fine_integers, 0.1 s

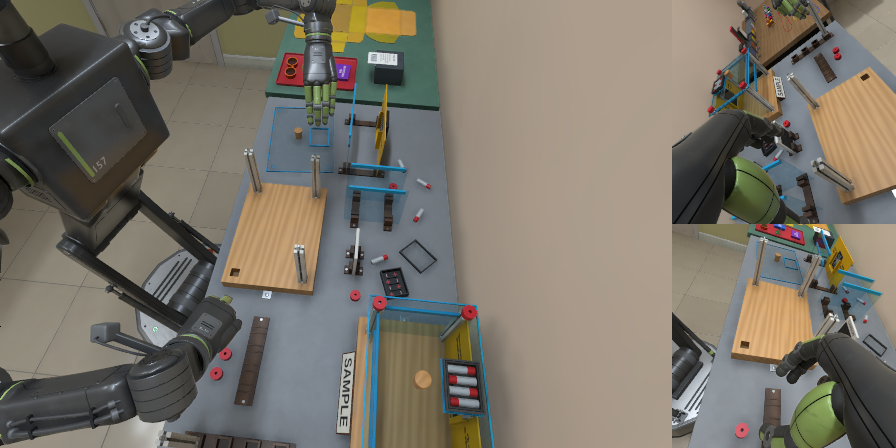R 430 -222 242, -31 -1 -95, 2 100 -1, 51, tips 15 14 124, 23 80 126, 7 80 125, -10 40 66, -21 40 60. L 390 333 314, 4 -7 -100, -42 90 -8, 96, tips 15 12 123, 21 -106 124, 4 -106 125, -13 -107 122, -28 -104 102. Base. Camera 711 -321 892, -20 52 -83, 92 39 3
43034,-22209,24166,-299,-28289,135,5074,1504,1418,12434,2331,7989,12563,660,7995,12524,-977,4016,6598,-2143,3955,5953,38954,33303,31419,-6703,30451,-1263,9600,1506,1200,12308,2109,-10565,12424,399,-10618,12530,-1253,-10691,12154,-2813,-10436,10222,0,0,0

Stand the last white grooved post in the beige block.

43379,-24589,24278,-2642,-28160,-225,5066,1511,1405,12435,2327,7996,12561,656,8002,12520,-981,4026,6526,-2127,3955,5964,38960,33304,31406,-6701,30461,-1266,9600,1506,1200,12308,2109,-10565,12424,399,-10618,12530,-1253,-10691,12154,-2813,-10436,10223,0,1,-2
